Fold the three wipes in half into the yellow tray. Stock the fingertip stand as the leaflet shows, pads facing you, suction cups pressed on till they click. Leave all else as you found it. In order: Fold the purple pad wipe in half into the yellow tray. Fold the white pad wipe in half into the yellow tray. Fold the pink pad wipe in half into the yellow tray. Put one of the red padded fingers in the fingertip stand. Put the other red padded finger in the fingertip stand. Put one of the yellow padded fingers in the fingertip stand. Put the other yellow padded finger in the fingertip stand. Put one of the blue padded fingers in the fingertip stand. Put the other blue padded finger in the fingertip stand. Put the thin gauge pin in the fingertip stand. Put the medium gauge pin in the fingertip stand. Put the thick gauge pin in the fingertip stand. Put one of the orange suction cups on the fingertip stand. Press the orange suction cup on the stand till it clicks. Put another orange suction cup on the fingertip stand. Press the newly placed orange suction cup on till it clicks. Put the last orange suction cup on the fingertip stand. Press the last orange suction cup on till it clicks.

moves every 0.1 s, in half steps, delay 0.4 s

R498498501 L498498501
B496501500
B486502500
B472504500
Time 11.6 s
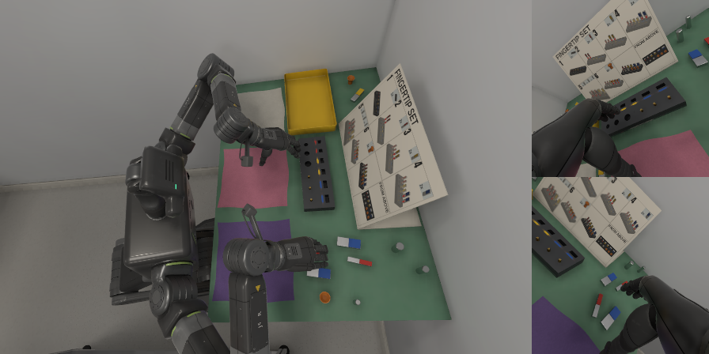C563 R496678280500600500598500520096t515488623i521606624m504606625r487607622l472604602e467656200 L485679354500600500402500479096t515512623i521394624m504394625r487393622l472396602e436647422

B458506500
B447508500
B441509500
B438509500
B439509500
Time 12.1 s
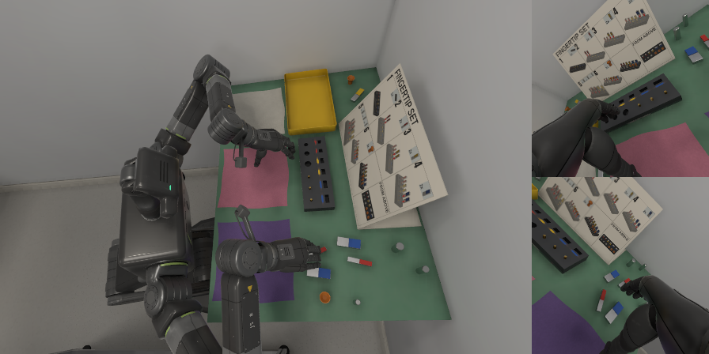C563 R489678279499600500598501520096t515488623i521606624m504606625r487607622l472604602e462656199 L478679353499600500402499479096t515512623i521394624m504394625r487393622l472396602e430647422

B443508501
B453506500
B463505500
B478503500
hold
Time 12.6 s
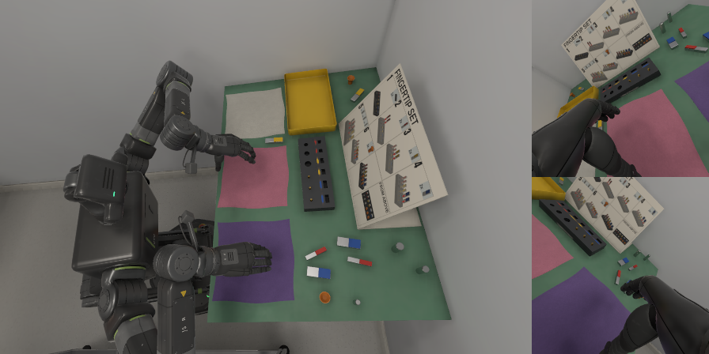C563 R457678277500600500598500520096t515488623i521606624m504606625r487607622l472604602e431656198 L445678352500600500402500479096t515512623i521394624m504394625r487393622l472396602e400647420

hold
hold
hold
hold
hold
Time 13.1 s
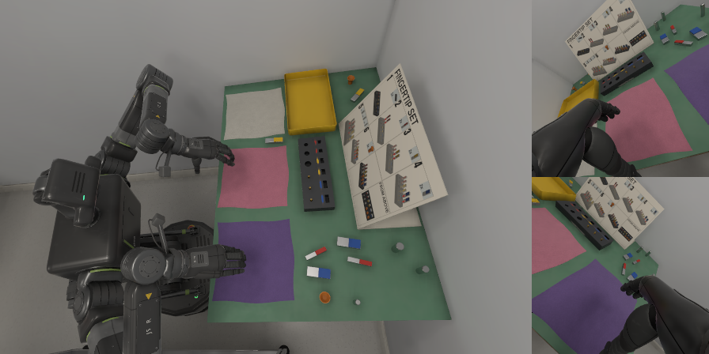C563 R443678276500600500598500521096t515488623i521606624m504606625r487607622l472604602e415656197 L432678351500600500402500479096t515512623i521394624m504394625r487393622l472396602e383647419

hold
hold
hold
hold
hold
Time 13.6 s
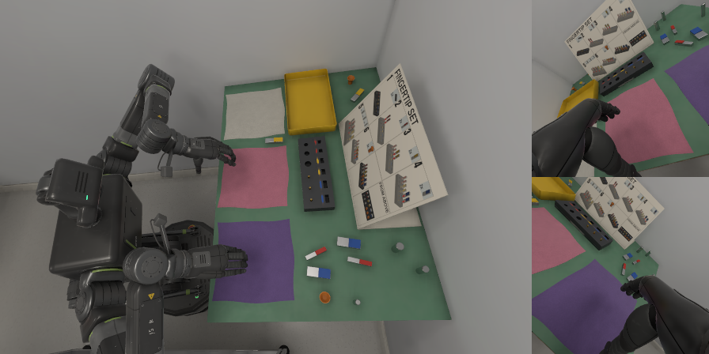C563 R444678276500600500598500521096t515488623i521606624m504606625r487607622l472604602e415656197 L432678351500600500402500479096t515512623i521394624m504394625r487393622l472396602e383647419

hold
Rr500497501
Ri501500500m501500500r500476499l501488505
Ri502500500m502500500r501442481l504457504
Ri502500500r502442455l507438480
Rr502465452l505453456
Rr501491470l502481458
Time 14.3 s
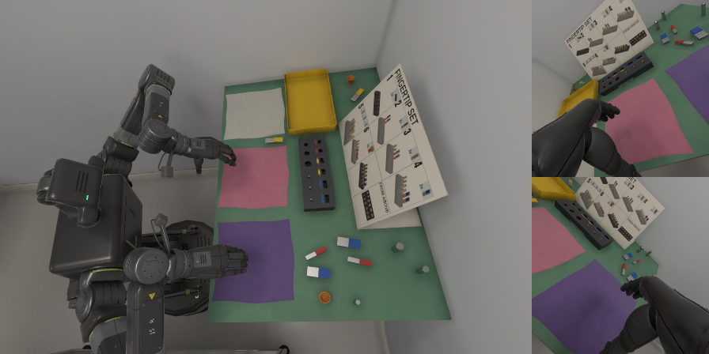C563 R444678276500600500598500521096t515488623i521606624m504606625r487604622l472604603e415656197 L433679351500600500402500479096t515512623i521394624m504394625r487393622l472396602e383647419

Rl501499480
Rl500501493
Rr501500498l500501497
Rr501500498l501500498 Lr500504501
Rr500501496l501500499 Li501500500m501500500r500524499l501512505
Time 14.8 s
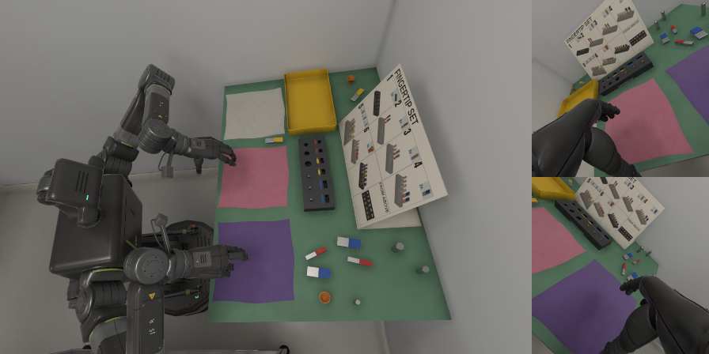C563 R444678276500600500598500521096t515488623i523606624m506606625r489539571l478538564e415656197 L433679351500600500402500479096t515512623i521394624m504394625r487393622l472396602e383647419

Li502500500m502500500r501557481l504543504
Li502500500r502558455l507562480
Lr503535451l505547455
Lr501509469l502519458
Ll500501480
Lr500500495l501499493
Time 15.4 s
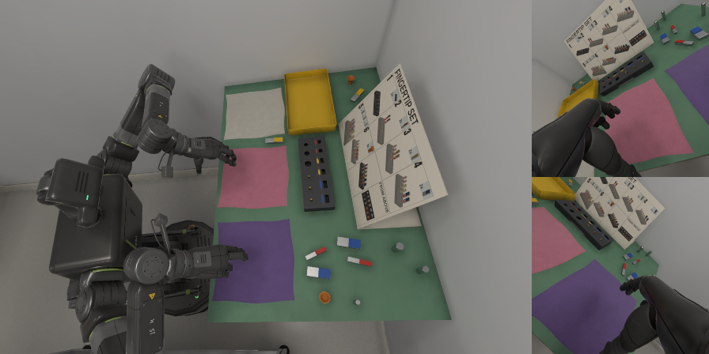C563 R444678276500600500598500521096t515488623i523606624m506606625r490540566l479539560e415656197 L433679351500600500402500479096t515512623i522395624m505394625r487426619l473415609e383647419

R499500498t500504501i500493501m500496500 L501500497t500496501i500507501m500504500
R505502492500502500500t500509501i500488501m500491500 L508502486500502500500t500491501i500512501m500509500
R510506485502504499500t500511501i500486500m500488500 L518506471497504499500t500489501i501514500m500512500r500499499
R515510479503504501500t500513500i501488500m500488500 L524510458497506499500t500487500i501512500m500512500
R517514474503504501500t500512500i501488500m500488500 L529512450497508499500t500488500i500512500m500512500
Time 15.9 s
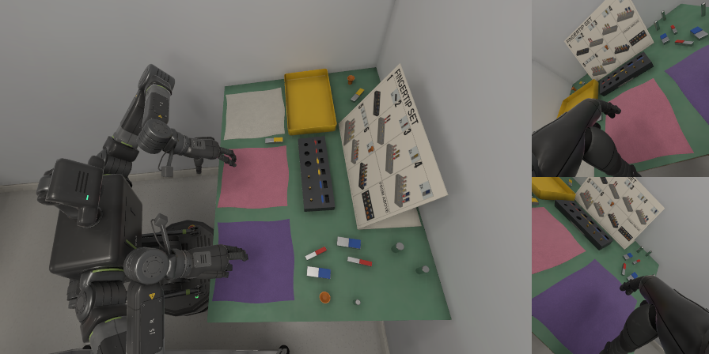C563 R444678276500600500598500521096t515488623i523606624m506606625r490540566l479539560e415656197 L433679351500600500402500479096t515512623i523394624m506394625r490460568l478461562e383647419

R519514473503506501500t500512500i500489500m501488500 L533512446497510499500t500488500i500511500m500512500
R519514470502508499500t500511500i500495500m501488500 L536514443497510499500t500489500i500505500m500512500
R521514469502506499500t500505500i500496500m500495500 L537516441497510499500t500495500i500504500m500505500
R521516469503506501500t500503500i500498500m500496500 L537516441497510499500t500497500i500502500m500504500e536502455
R522516471504506500500t500502500 L537514441496510498500t500498500
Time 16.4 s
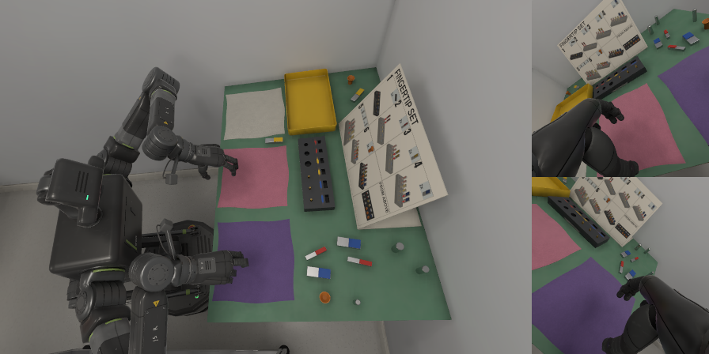C563 R447680273499600501598500518068t515505624i524585625m506590625r490540566l479539560e413659194 L437681343500600499401499483068t515495624i524415625m506411625r490460566l479461560e389648414

R520516472504508500500t500499500m500499500 L535514442496510498500t500501500m501501500
R522514471t500502500i500498500m500498500 L535514442496510498500t500498500i500502500m500501500
R520516472502506499500t500501500i500499500m500499500 L535516442497508499500t500499500i500501500
R520518472502506499500i500501500 L535518442497508499500i500499500
R517522474503506501500i500501500m500501500 L531522447497508499500i500499500
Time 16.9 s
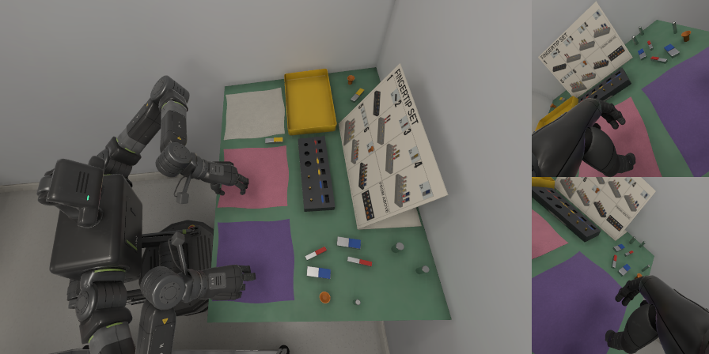C563 R453684265499600504599500513049t515514624i524578625m507578625r490540566l479539560e409664189 L447685329500600497400499491049t515486624i524422625m506422625r490460566l479461560e398649404

R515528479503506501500 L525528452496508498500
R510534485 L519534461e519520473
R505538492 L510538471497504499500e514516477
R501540495 L506540478
R499538498 L501538486
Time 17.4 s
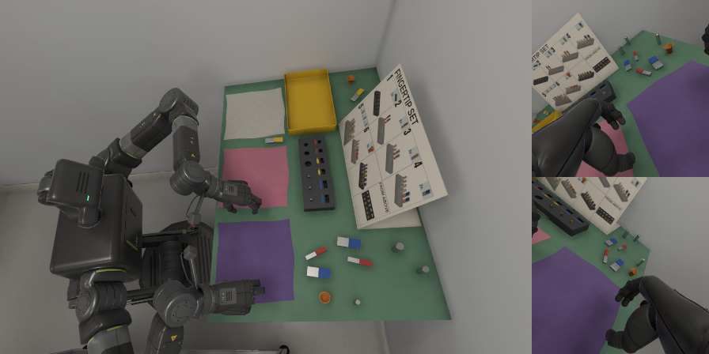C563 R458689258499600506600500508047t515515624i524578625m506577625r490540566l479539560e405668184 L456689315499600495400499499047t515485624i524422625m506423625r490460566l479461560e406652392

R498536501500502500500 L498536489
R497530502 L497532490
R497526502 L498526492
R498520501 L499520494
R498514501e496500498 L498514497
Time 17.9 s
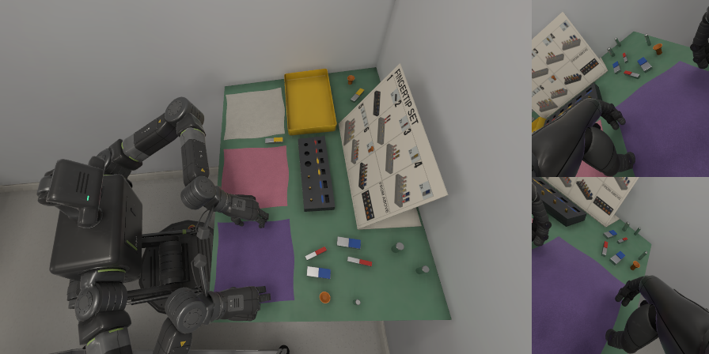C563 R460699256499600507600500506047t515515624i524578625m507578625r490540566l479539560e402672182 L459699307499600493400500502047t515485624i524422625m506423625r490460566l479461560e410656387

Re496496498 L497508499
hold
hold
hold
hold
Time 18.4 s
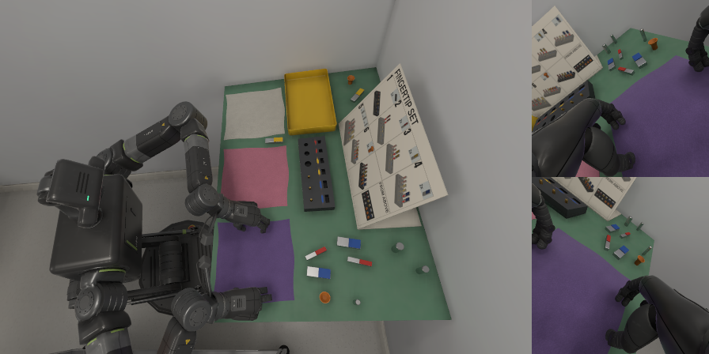C563 R460705256499600507600501505047t515515624i524578625m507578625r490540566l479539560e401674181 L459705305499600493400500502047t515485624i524422625m506423625r490460566l479461560e411660385

hold
hold
R498494504 L498494504
hold
L497494502
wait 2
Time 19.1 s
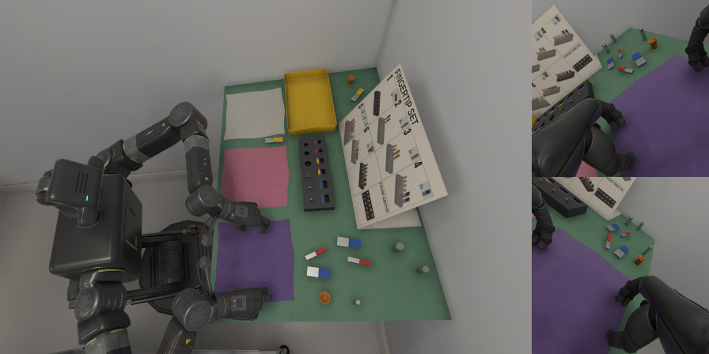C563 R460706256499600507600500505047t515515624i524578625m507578625r490540566l479539560e401673181 L459706305500600493400500502047t515485624i524422625m506423625r490460566l479461560e411660385

hold
R497502502 L497504502
R497510502 L498512501
R497516502 L498518501
R498518501 L498518501
R498518501 L498516501
R498516501 L498516501
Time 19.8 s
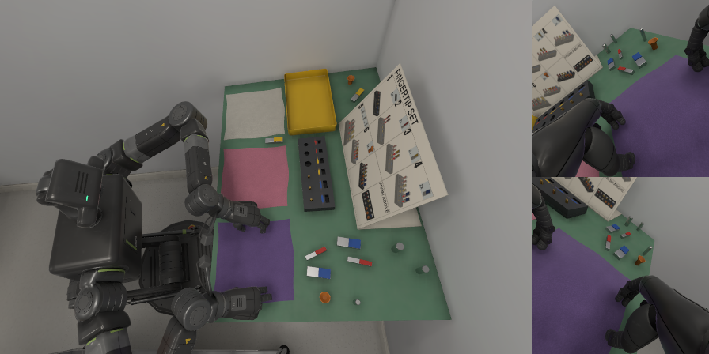C563 R460705256499600507600500505047t515515624i524578625m507578625r490540566l479539560e401673181 L459705305500600493400500502047t515485624i524422625m506423625r490460566l479461560e411660386

R497514502 L497516502
R497512502 L496514500m501499501
R497508502 L497510502m501499501
L498508501
R498506501 Lt499500500
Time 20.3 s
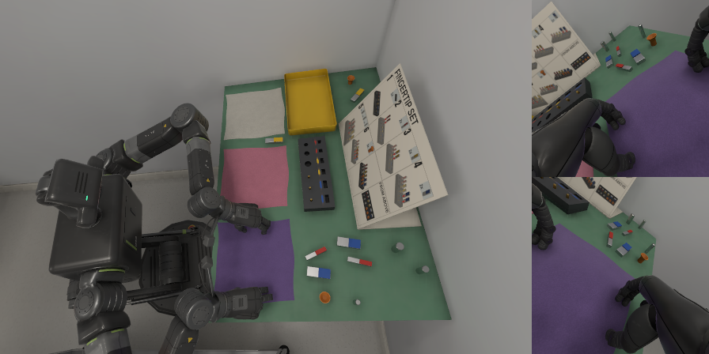C563 R460709256500600507600500505047t515515624i524578625m506578625r490540566l479539560e401674181 L459709305500600493400500502047t515485624i524422625m506423625r490460566l479461560e412662386

hold
R497504502t500501500 L496504500m500498502
Rm500500502
hold
R496502500
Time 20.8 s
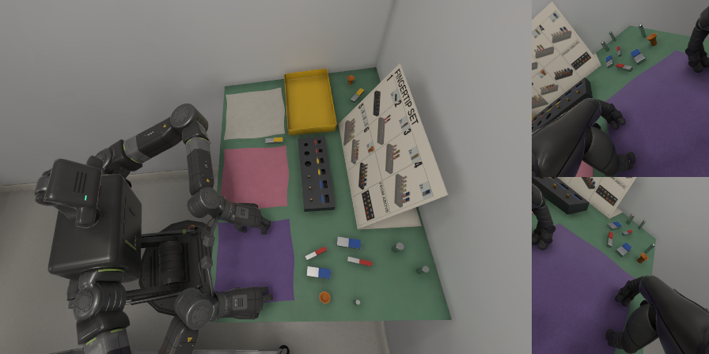C563 R460709256500600507600500505047t515515624i524578625m506578624r490540566l479539560e401675181 L459709305500600493400500501047t516485624i524422625m506423624r490460566l479461560e412662386

L497504502m501497501
hold
Lm500497502
Lm500497502
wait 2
R497506502500500500500 L498504501500500500500
L498506501499500498500
R497504502500500500500m500501500 L496504500499500498500
R497504502500500500500 L497504502499500498500m500496501
L498506501
L498506501t501500500
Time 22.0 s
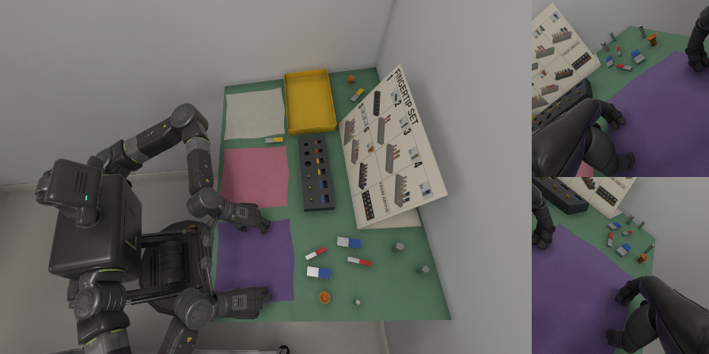C563 R460709256501600507600499505046t515516624i524578625m506578626r490540566l479539560e401675181 L459709305501600493400501502046t515484624i524422625m506423625r490460566l479461560e412662386

R498504501t500499500
hold
L498504501
Lm500498500
Lt501501501m500499500
hold
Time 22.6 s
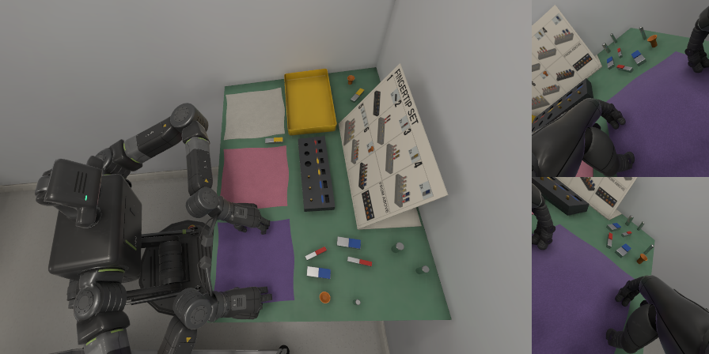C563 R460709256502600507600498505046t515516624i524578625m506578625r490540566l479539560e400675181 L459709305502600493400503501047t514484624i524422625m506421626r490460566l479461560e412662386

Rt500500501i500499500m500500501 Lt501500501i500501500m501500500
Rt500504500i500495500m500495500 Lt501495500i500505500m500505500
Rt500505500
Ri500495500m500494500 L498506501501500502500t501495500i500505500m500506500
Rt500505500i500495500 Lt501494499i500505500m500506499
R498506501i500495500m500497500 L498504501500500500500i500505500m500506499
Rt500505500i500495500m500499500 L498504501t500494500i500505500m500501500
Rt500506500i500495500 Li500505500
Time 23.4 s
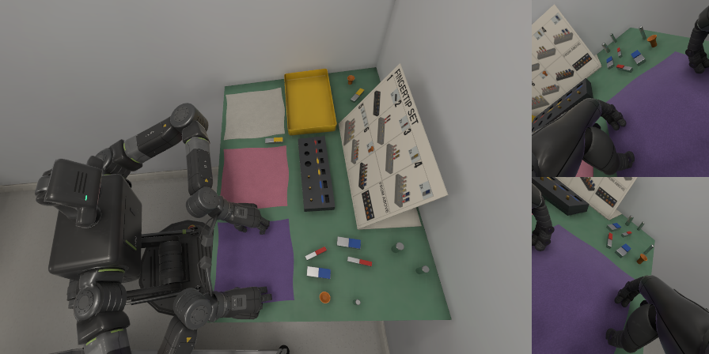C563 R460709256502600507600498505043t515516625i524573625m506576626r490540566l479539560e400675181 L459709305502600493400502502042t514483625i524427625m506424626r490460566l479461560e412662386

R496504500t500507500i500495500 Lt500495500i500505500
Rt500507499i500495500 L499506503t500494500i500505500
Rt500502499i500495500 Lt500493500i500505500
Ri500495500m500498499 Lt501498500i500505500
R498504501i500495500 Li500505500
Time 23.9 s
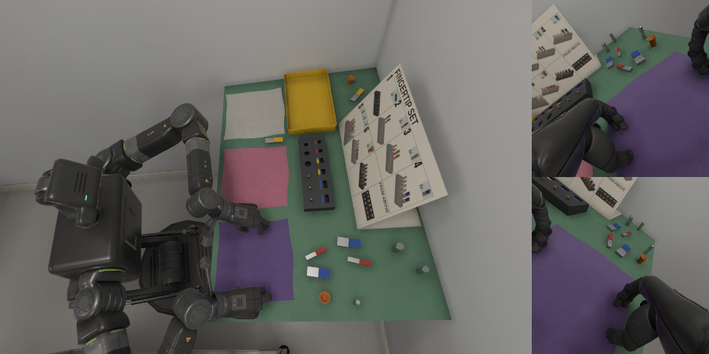C563 R460709256502600507600498505036t515519625i524564625m506576626r490540566l479539560e400675181 L459709305501600493400502502033t515479625i524436625m507426626r490460566l479461560e412662386

Ri500495500m500499500 L501504502i500505500
R498504501i500494500 Lt500498499i500506500
Ri500494500 Li500506500
Ri500494499 Li500506500
Ri500494498 Li500506499
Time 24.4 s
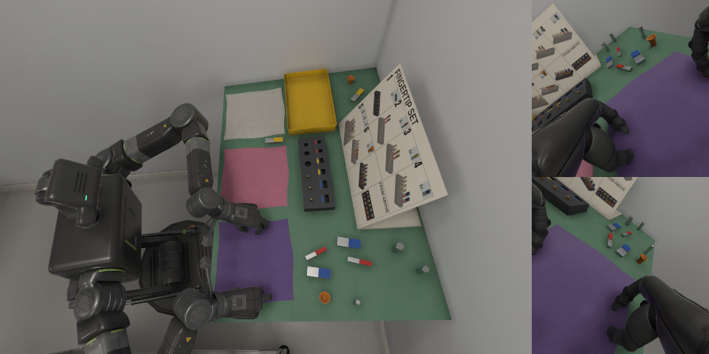C563 R460709256502600507600498505031t515521624i524557626m506576625r490540566l479539560e400675181 L459709305501600493400501502030t515479625i524443626m507426626r490460566l479461560e412662386

Rt500510499i498495498m500495499l500500499 L499504503t501487498i498505498m500506499r500500499l500500499
Rt502524494i497491496m500488497r500500497l500500498 Lt502473493i496510495m499512496r500500497l500500498
R497506502t503536487i495487493m499482494l501500497 Lt504463486i495513492m499518493l501500497
R498504501t503532487i496487494m499485495r500500497 L498504501t503471487i496513493m499516494r500500497
Rt503523490i495488494m500490497r500500497l501501497 Lr500500497l501499497
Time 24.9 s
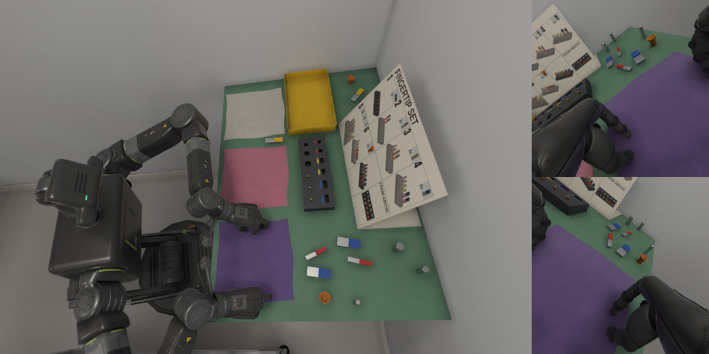C563 R460709256502600507600498505026t515521624i524548624m506575625r490540566l479539560e400675181 L459709305501600493400501502025t515479624i524452625m507426625r490460566l479461560e412662386

Rt505517493m500495499r500500497 L496502500t505483492i495514493m500506499r500500497
R498500501t503484507i502506502m501509505r500500499l500500499 Lt506482492m500507499r500500497l500500498
R497496502t503489507i502505502m500504505r500500505l500499505 L498498501t506481491i495513493m500508498r500500497l500500498
Rt503493506m500502504l500499505 Lt506480491m500509498l500500498
Rt503499503m500500503 Lt506479490m500509497r500499498l500499498
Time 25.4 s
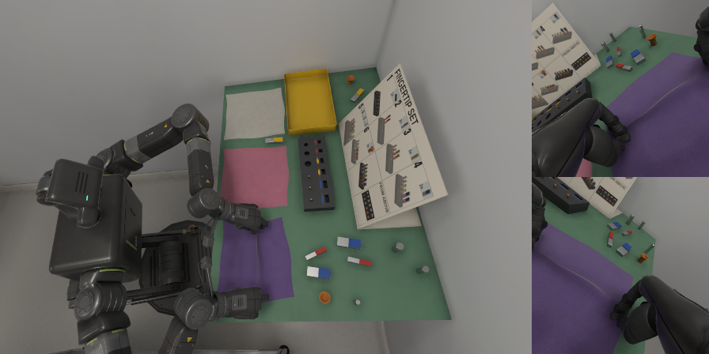C563 R460710256501600507600498505000t512547617i522542623m506557620r490540562l479540555e400675181 L459710305502600493400502502000t513455619i522456623m506442620r490460562l479461556e412663386

R499502503t502502501m500498501 Lt506478489m499510496r500499498
Rt502504501m500496501 Ll500499499
R498502501t503494500i500510501m500501500 L498498501m499511496r499499499l500499499
R497500502t503487499i500513500m501508500 L498492501
R497496502t504479499i501520501m501516500 L497486502r500499499l500499499
